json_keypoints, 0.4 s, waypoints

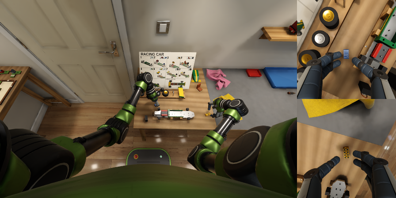R 424 -461 864, 0 0 -100, -94 -34 0, 31, tips 0 -25 145, 12 24 147, -12 24 147. L 504 -58 875, 9 -25 -97, -93 -37 1, 26, tips 0 22 145, 12 -21 147, -12 -21 146. Base. Head 0 62. Camera 98 -2 1684, 47 0 -88, 0 -100 0
{"right": {"points": [424.4, -460.8, 983.6, 448.6, -452.0, 863.7, 400.3, -469.5, 863.6], "thumb": [0.0, -24.8, 145.3], "index": [11.5, 23.7, 146.5], "middle": [-11.5, 23.7, 146.5]}, "left": {"points": [494.1, -28.8, 991.2, 483.2, -66.9, 875.7, 525.4, -50.0, 875.1], "thumb": [0.0, 21.9, 145.1], "index": [11.5, -20.6, 146.7], "middle": [-11.5, -20.9, 146.3]}, "base": [0.0, 0.0, 0.000], "head": [0.000, 1.084]}

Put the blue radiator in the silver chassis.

{"right": {"points": [424.3, -460.6, 983.7, 448.5, -451.9, 863.8, 400.2, -469.3, 863.7], "thumb": [0.0, -24.7, 145.3], "index": [11.5, 23.8, 146.5], "middle": [-11.5, 23.8, 146.5]}, "left": {"points": [511.9, -45.3, 979.9, 486.8, -77.2, 864.6, 527.3, -56.6, 859.2], "thumb": [0.0, 21.3, 145.3], "index": [11.5, -21.0, 146.8], "middle": [-11.5, -21.2, 146.4]}, "base": [-0.1, 0.2, 0.000]}
